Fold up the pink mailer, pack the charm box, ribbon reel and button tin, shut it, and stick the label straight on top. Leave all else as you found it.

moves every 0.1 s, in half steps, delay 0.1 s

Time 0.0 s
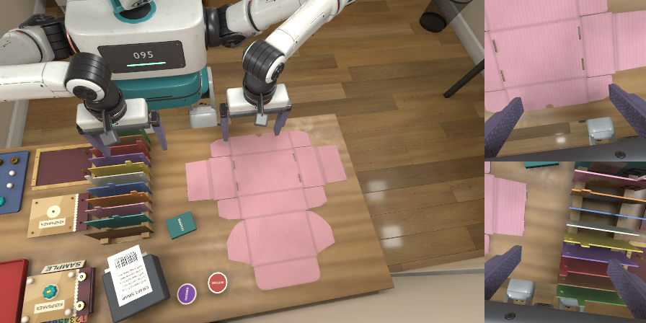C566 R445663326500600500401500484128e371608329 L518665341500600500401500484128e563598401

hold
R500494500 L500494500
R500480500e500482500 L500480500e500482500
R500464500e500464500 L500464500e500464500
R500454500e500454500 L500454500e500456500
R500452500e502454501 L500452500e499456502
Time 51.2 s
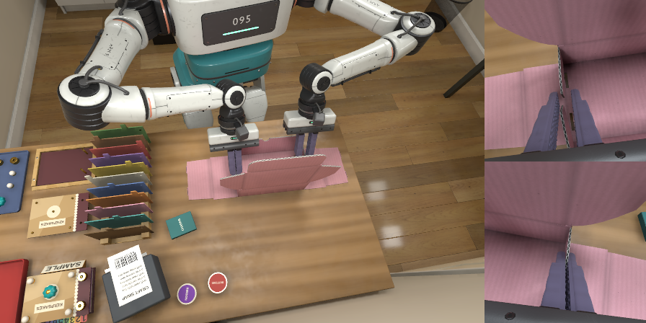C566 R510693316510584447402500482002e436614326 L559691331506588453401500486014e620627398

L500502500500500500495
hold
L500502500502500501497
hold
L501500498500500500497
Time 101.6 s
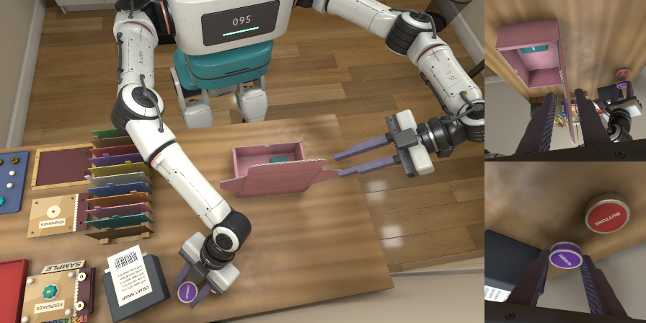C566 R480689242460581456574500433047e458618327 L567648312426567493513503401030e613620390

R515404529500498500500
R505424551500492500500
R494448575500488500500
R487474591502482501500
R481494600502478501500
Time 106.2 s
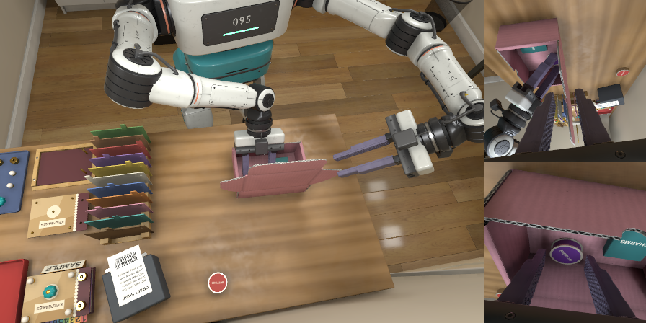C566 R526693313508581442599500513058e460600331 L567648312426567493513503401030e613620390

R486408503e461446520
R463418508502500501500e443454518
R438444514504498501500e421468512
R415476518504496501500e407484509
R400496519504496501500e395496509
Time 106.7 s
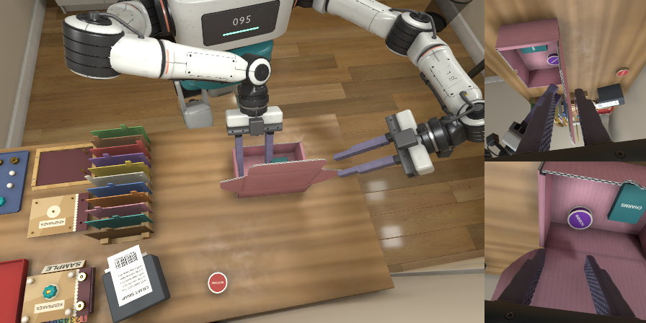C566 R519671315508582443599500514058e446588336 L567648312426567493513503401030e613620390

R396502518504496501500e389506513
R400506500506496502500e383520519
R406508473506496502500e380534525
R418510445506496502500e388544528
R433512425505496504500e415546523
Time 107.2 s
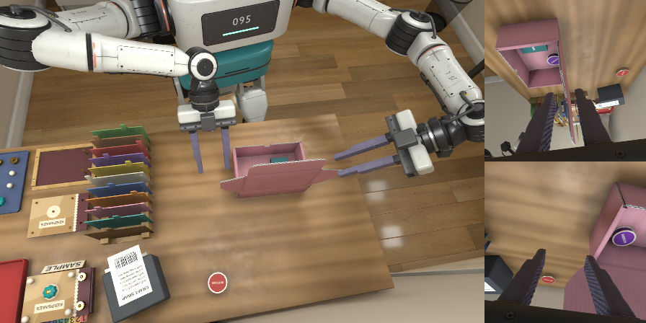C566 R492671316511584447598500519058e414592341 L567648312426567493513503401030e613620390

R449514412505496504500e441540517
R462514405504496501500e467530509
R479514403504496501500
R505512402504496501500
R529514402503494503500
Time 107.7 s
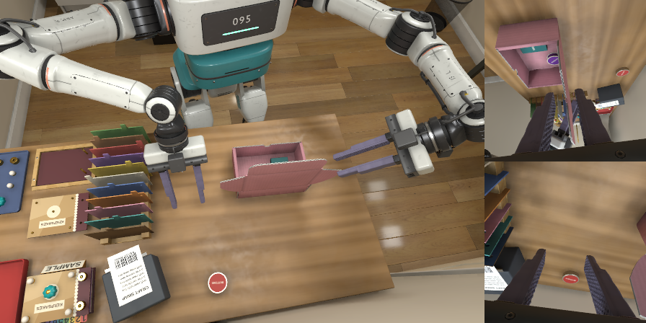C566 R479675293512587451597500523058e400602344 L567648312426567493513503401030e613620390

R545514406504494501500
R551512410502496501500e576500459
R553512411502496501500e582504461
R556514410502496501500e586516463
R556518410503496499500
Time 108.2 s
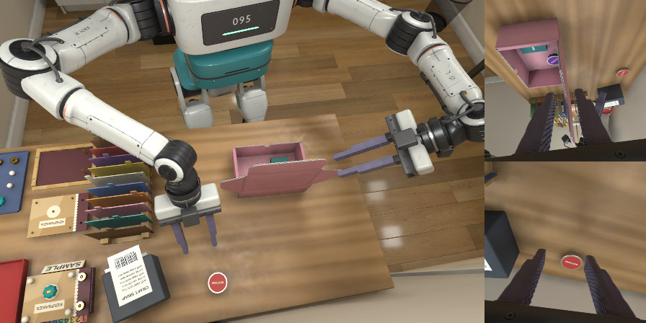C566 R489678267512589456596501527058e417603334 L567648312426567492513503401030e613620390

R545526427502496501500
R530536451500496500500
R518532474
R510516491
hold
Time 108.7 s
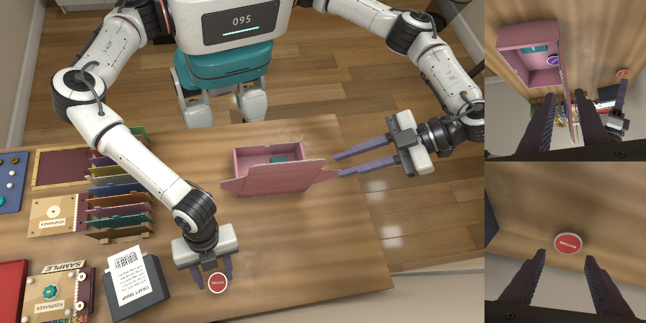C566 R498686250513590458595500530058e434611327 L567648312426567493513503401030e613620390

hold
hold
R502520494500500500511
R504540489
R506546489
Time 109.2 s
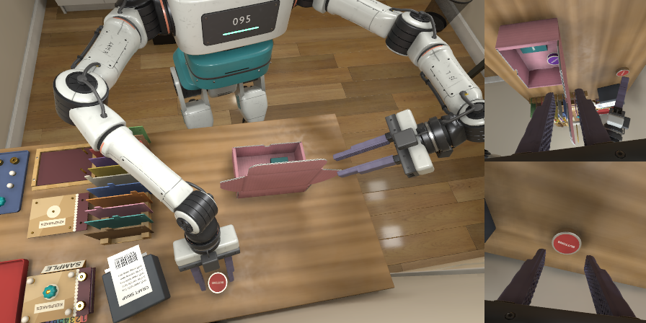C566 R499688249513590458595500530058e435612327 L567648312426567493513503401030e613620390

R503538491
R502528494
R502520494
hold
hold
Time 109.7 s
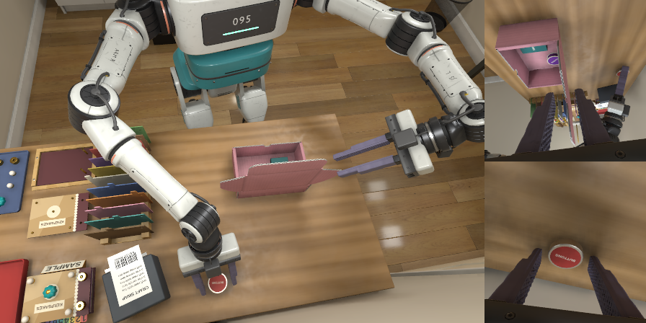C566 R500697247513590458595500530069e438618325 L567648312426567493513503401030e613620390

R500498500
R500500500
R500500500500500500479
hold
R500500500
hold
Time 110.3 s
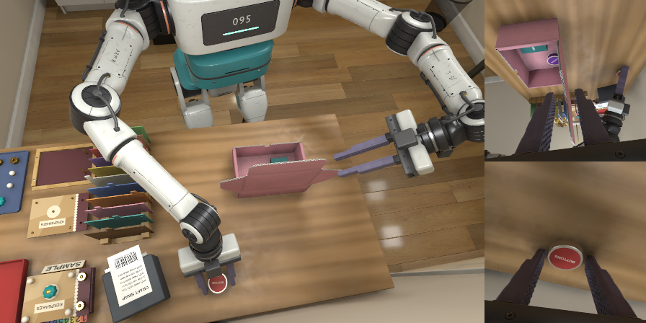C566 R500698247513590458595500530051e438618325 L567648312426567493513503401030e613620390

R500498500
R499482504
R497462509
R493438521
R485424535
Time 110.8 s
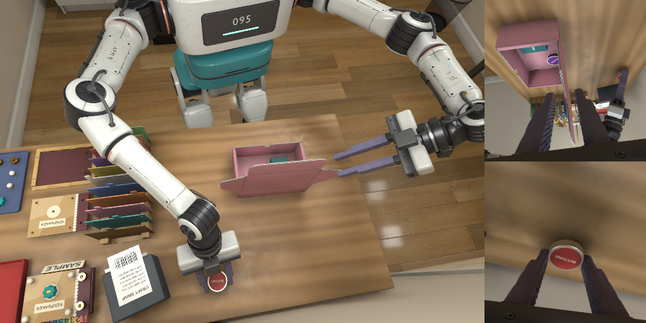C566 R499692248513590458595500530050e437616326 L567648312426567493513503401030e613620390

R473432558500502500500e445444523
R460454577502504501500
R451474589502506501500
R448484592
R447488594502504501500
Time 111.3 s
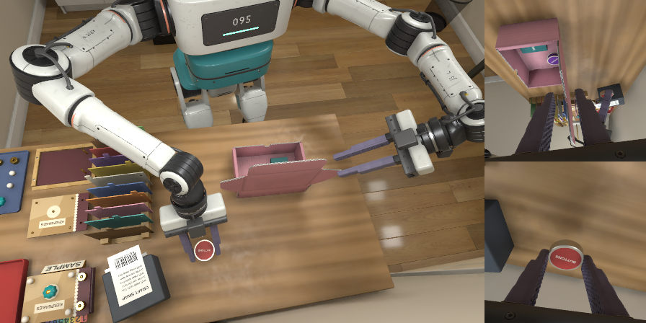C566 R490678267512589457596500527050e420603333 L567648312426567493513503401030e613620390

R448488596502506501500
R456486599502506501500e439490540
R469486599502506501500e451488536
R494488600e477486522
R519490600502504501500e508476507
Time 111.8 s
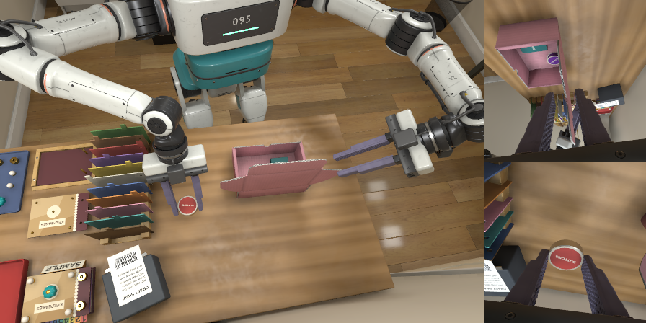C566 R479674294511589456597500523050e402601343 L567648312426567493513503401030e613620390

R540490597502506501500
R552490593502506501500
R563490586504504501500
R575492576502504501500
R588498557502506501500e616458480
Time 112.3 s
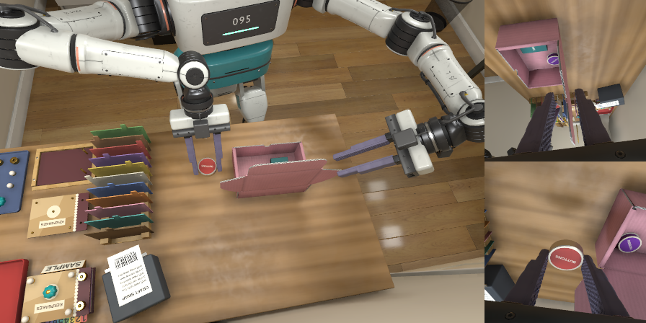C566 R492671318508590456598500518050e412592342 L567648312426567493513503401030e613620390

R598504540e624468485
R603512526502504501500e623482489
R600520519501504498500
R584520513501504498500
R561516507
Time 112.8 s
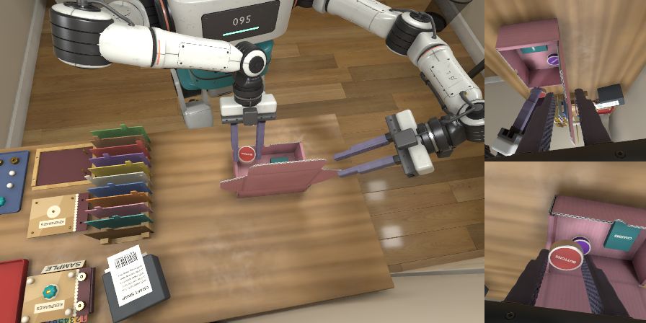C566 R518674327505590456599501513050e445585338 L567648312426567493513503401030e613620390

R533510503
R511502500
hold
hold
hold
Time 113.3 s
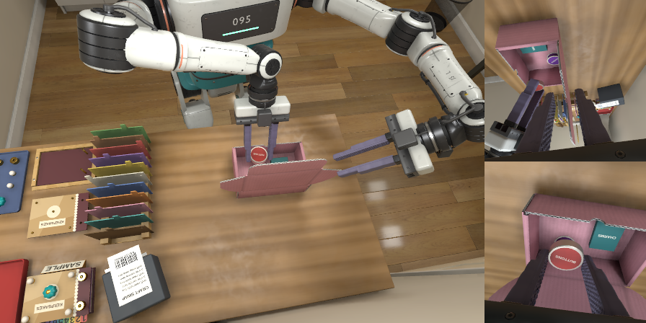C566 R524675328505590457599500513050e454587337 L567648312426567493513503401030e613620390

R505500498 L506500500500498500500 B499500498
R508500494498498499500 L510500497 B497500495
R511500493 L512500496500498500500 B495500491
R512500491500498500500 L513498494 B493500487
R517500489500496500500 L518498492500496500500 B492500483
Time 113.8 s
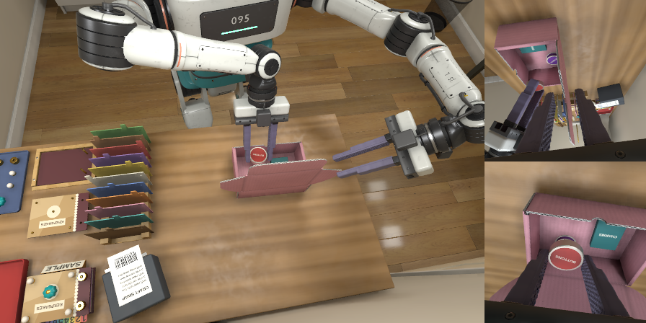C566 R524675328505590456599500512050e453587339 L567648311426567493512503401030e612620389

R522500487500496500500 L524500494 B491500481
R527498484500494500500 L532500494498494499500 B490500480
R533500486500492500500 L536500496498492499500 B489501479
R534500489500492500500 L539500499500492500500 B489501479
R534500489500494500500 L539500499500492500500 B490500480
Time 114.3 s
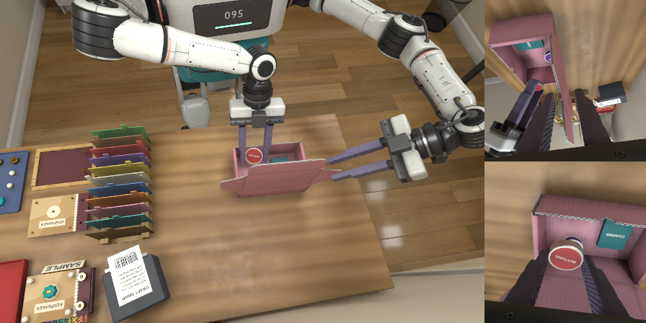C566 R521676327504590456600501510050e448589346 L563648310426567494510502401030e607619386

R533500491501494498500 L538500501501492498500 B491500482
R532500493499492497500 L535500502501494498500 B492500485
R530498494498492499500 L535500504500494500500 B493500488
R527500497500494500500 L530500506500494500500 B495500491
R520500499500496500500 L523502506500496500500 B497500494
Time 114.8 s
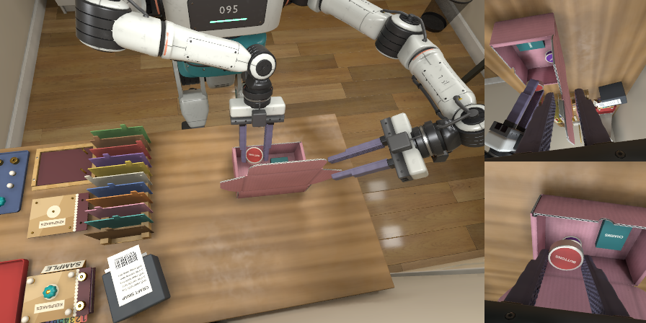C566 R522675327505590456599500510050e447591354 L564648310426567494511503401030e605619387

R516500502500496500500 L517500506500496500500
R514500503 L514500507
R509500503500498500500 L512500507500498500500
R506500502 L507500505e507494509
hold
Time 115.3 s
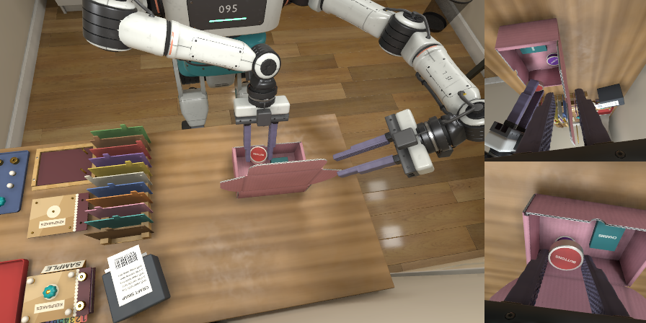C566 R524675328505590456599500512050e449592355 L568648312426567492513503401030e608620390

L500500500
hold
hold
hold
R499526502 L487514502
R499554502 L472528501
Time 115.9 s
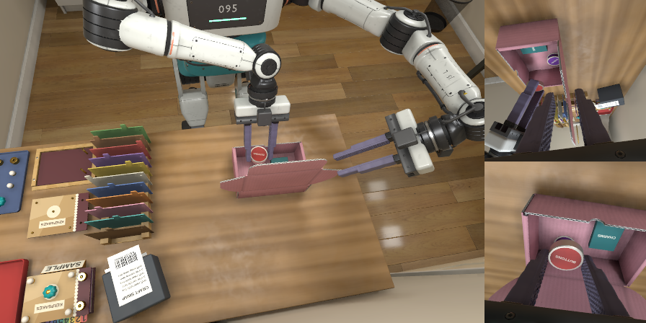C566 R525675328505590456599500513050e449592355 L567648312426567492513503401030e609619390

R500572500 L465534498
R500576500 L463534497499500502500
R499562502 L461536497
R500540500 L462534495
R500526500 L463532495
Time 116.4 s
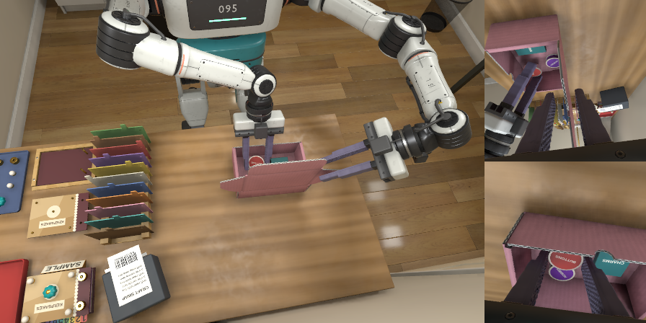C566 R524693329505590456599500512050e453601352 L558657312426567492513503401030e610624391

R500520500 L469528497
R500512500 L484516498
R500502500500498500500
L500500500
hold
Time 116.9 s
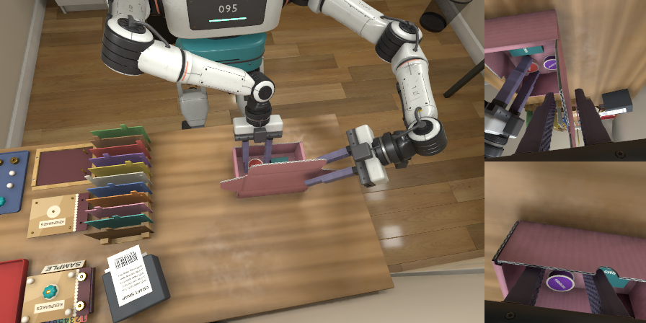C566 R525697328506590456599500513050e454603351 L552662311426567492513503401030e610627390

R500502500500500500511 L500500500500500500470
hold
hold
hold
hold
R500500500
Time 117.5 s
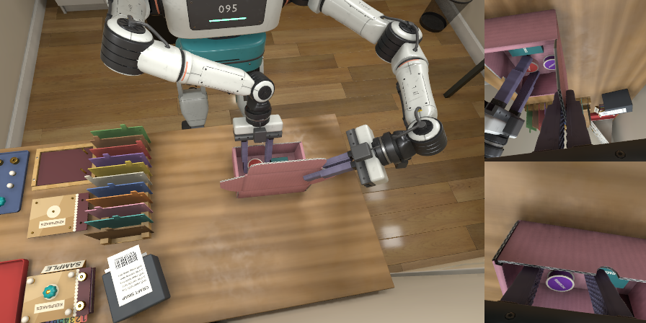C566 R525697329506590456599500513061e454603351 L552662311426567492513502401003e610627390

R500494500
R500470500
R500438500
R501412498e481452517
R501396496501500498500e478448520
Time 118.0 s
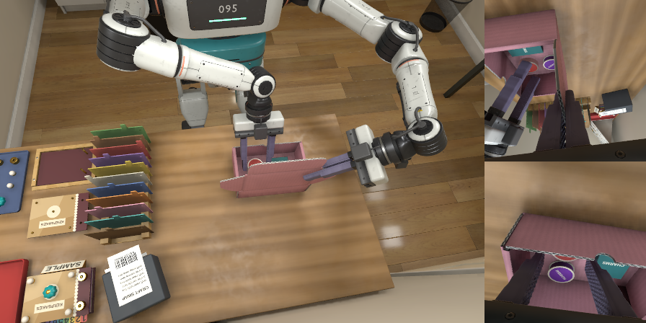C566 R525690329506590456599500513061e452600352 L552662311426567492513502401003e610627390

R505392491501498496500e473456516
R510392484505498493500e472466513
R515394476506496489500
R520396469507494488500
R518398466505494485500
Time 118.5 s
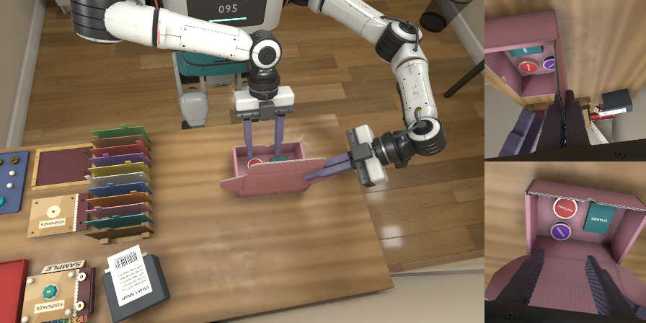C566 R527661325512590459599494515061e445589356 L552662311426567492513502401003e610627390

R520398467505492485500
R520396467505492485500
R522402463507494486500
R525428449506496489500
R526460435505496493500
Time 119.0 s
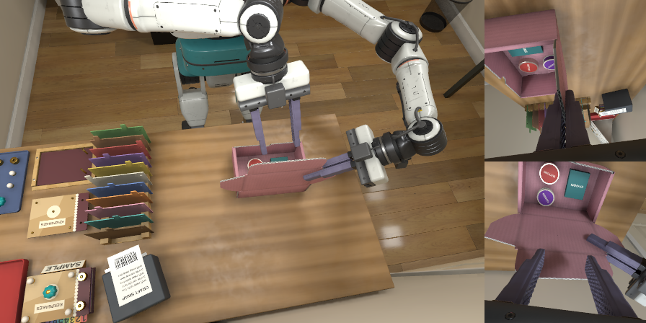C566 R532633316527590466596480521061e443586358 L552662311426567492513502401003e610627390

R515498435503498497500
R496526446
R478544467501502498500
R469548485
R487536508502500501500
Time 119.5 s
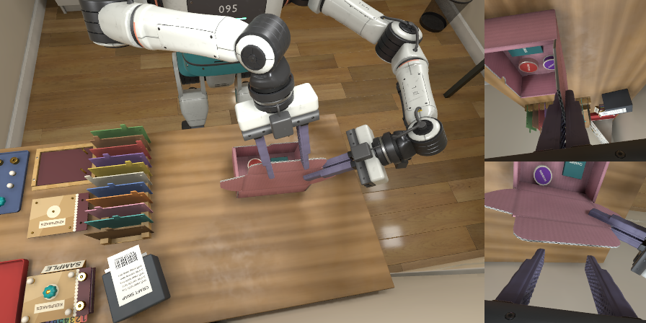C566 R533633302530591470595476521061e448592355 L552662311426567492513502401003e610627390

R513518528504500501500
R536502541506500502500
R548494549506500502500
R553498553507502509500
R551510552511504517500
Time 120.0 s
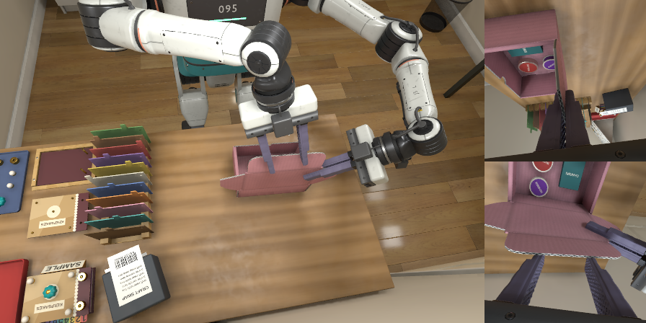C566 R537637308529592473595476520060e450592355 L552662311426567492512502401003e610627391

R536532549512502515500
R515552546512500507500
R504556537510500501500
R501552528508500501500
R499544527
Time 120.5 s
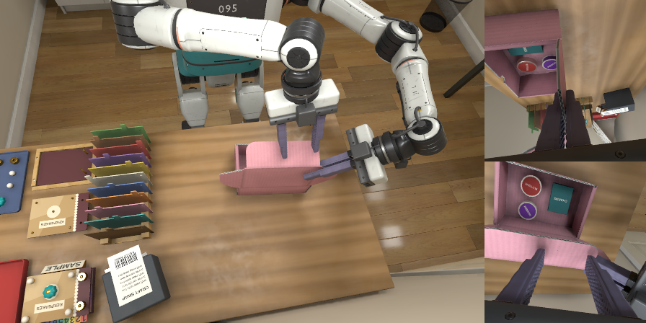C566 R544645319520596480597483517061e461594357 L552662311426567493511501401004e610627390

R498536525
R498524516
hold
R499508502
hold
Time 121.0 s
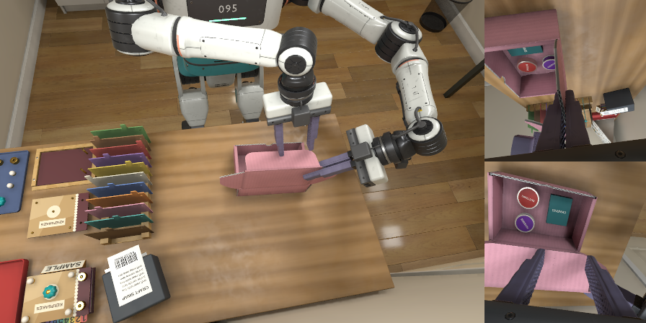C566 R544652324520596481597483517061e459595356 L552662311426567493511502401003e610627390

R500502500502498501500 L501500496500496500517
R500482494506490502500
R498462482509480505500 L501500498
R475460468507472505500 L497500501503500499500
R448468462505470504500
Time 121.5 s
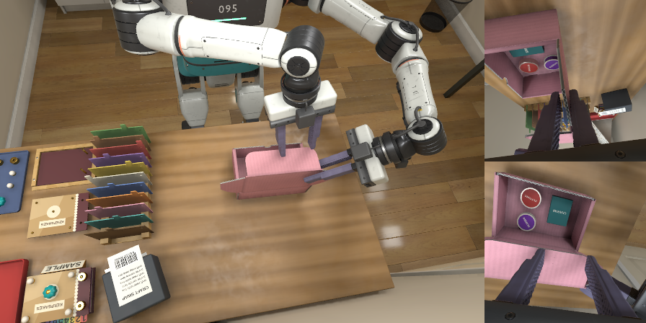C566 R544647322519597487595485526061e462596357 L552662311426567492513502401020e610627391

R426474457503472503500
R420480456501472503500 L503500499501500498500
R420484456501470503500 L515502501502500488500
R421486461499466502500 L526502503502500475500
R430490471497454501500 L534500506503500469500
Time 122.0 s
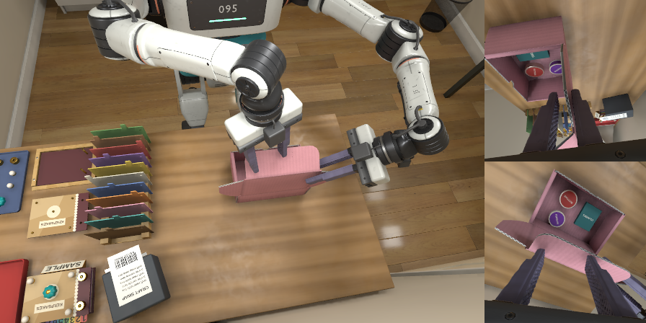C566 R524641310519598495584487552061e452596354 L554663311431572493513503401020e609625390

R439496480494442500500 L536500507503502467500
R450502486494436500500 L538502505506502466500
R453504489494436500500 L537500505506500466500
R454504492492438499500 L537498505503500467500
R454504492492438499500 L537498505503500467500
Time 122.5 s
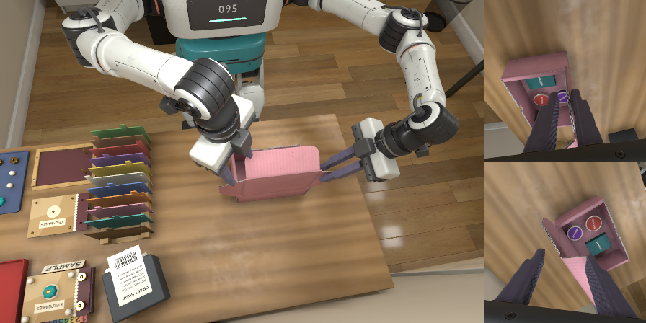C566 R508640305521598500544490589061e440599351 L564663312456590496513502401020e606616388

R458514491492436497500 L537498505505502468500
R465526492492438497500e472514494 L533498503504502472500
R477542494492450497500 L521500501502500482500
R492558497494464498500
R504564501498480499500 L500500500
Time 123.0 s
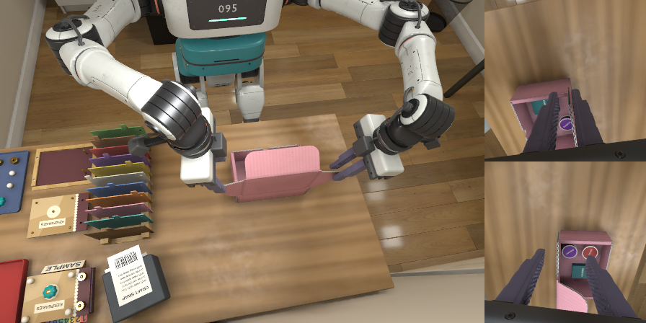C566 R499648304522597505492497600061e432603349 L572662313478597499513502401020e602610386

R510560501
R511552504
R509544503
R506526500
hold
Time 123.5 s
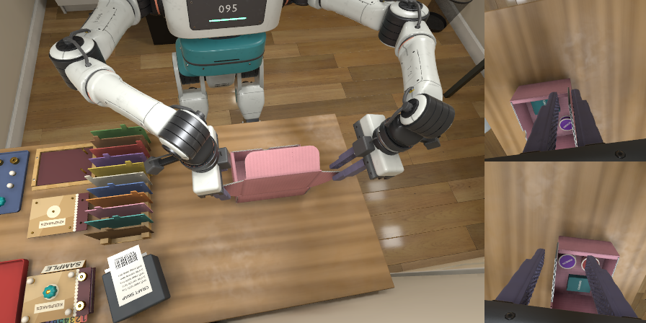C566 R501662304522597506487497599061e430611347 L572662313478597499513502401020e602610386

hold
hold
R500500500500500500460 L500500500500500500480
R500500500500500500460
R500500500500500500460
hold
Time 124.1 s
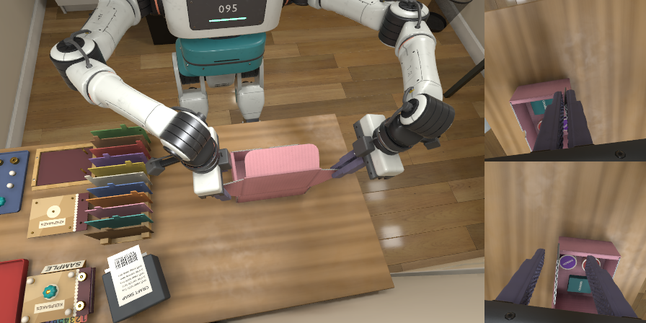C566 R502662304522597506487497599052e430611347 L572662313478597499513502401003e602610386

R500500500500500500460
hold
hold
hold
hold
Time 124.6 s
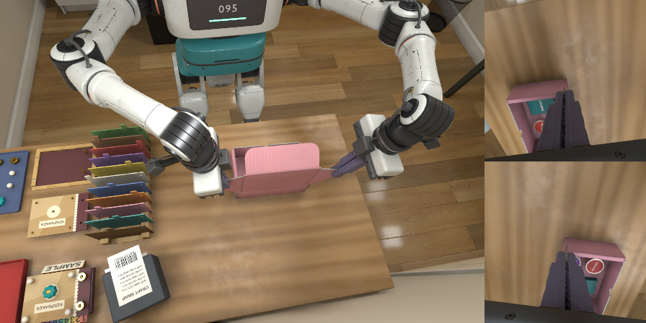C566 R502662304522597506487497599002e430611347 L572662313478597499513502401002e602610386

hold
R499500504500510500500 L497502503502488501500
R499500508502530501500 L492502510504468499500
R500498513503546503500 L488502517504454499500e520486520
R499498515505552504500 L485502518506448500500
R503498516505554504500 L482502519507446498500
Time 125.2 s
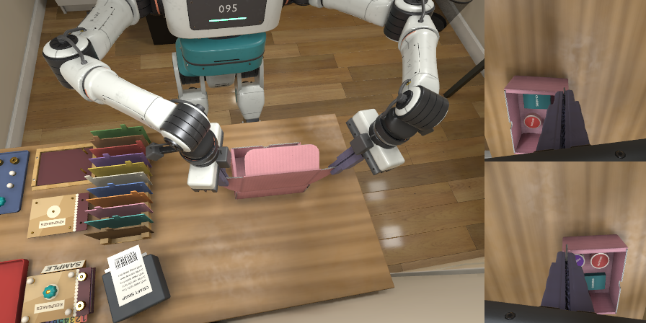C566 R501662306522598502512496599002e427611348 L570662316479598496538504407002e605609389

R508498520503556503500 L482502519503444497500
R512498521501556504500 L482502519501442496500
R513498522499554504500 L481502517501444498500
R516498521501554504500 L480502514503444499500
R517500519501554503500e517472506 L478502513503444497500
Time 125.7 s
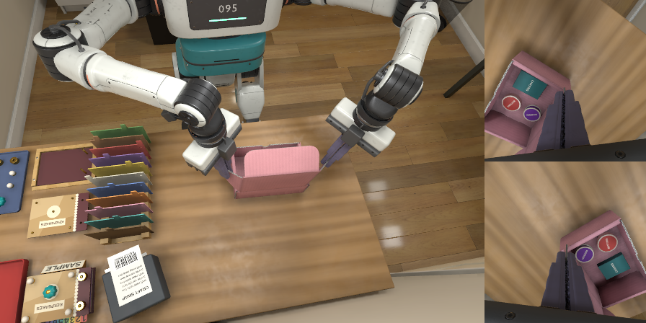C566 R503662311517598492559496580002e424607349 L566662321485598488579504439002e609605395

R519500518501554503500e524476504 L477502511501444496500
R522500514499556504500e530480504 L478502509501444496500
R523500513499556504500e537480503 L477502505501444496500
R524500511501554503500e541480504 L475502504503444497500
R523500508501550503500 L478502501503446497500
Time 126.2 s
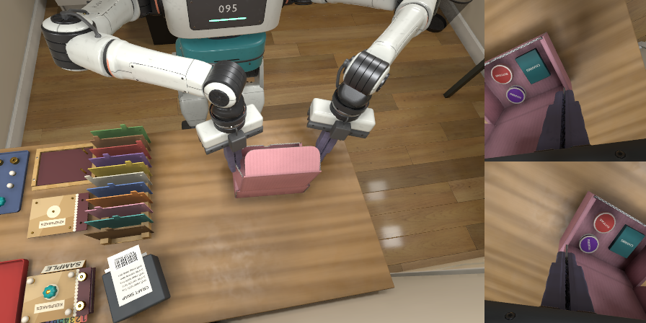C566 R508661315508599485592499539002e431601350 L560661323497599483599501488002e607600395

R521500506499548502500 L479502499501450498500
R517500506497536501500 L485504501498464499500
R508504507494516500500 L494506504494484498500
R503508510486502497500 L499510510486496497500
R499510515478498496500 L499514515478500496500e527492531
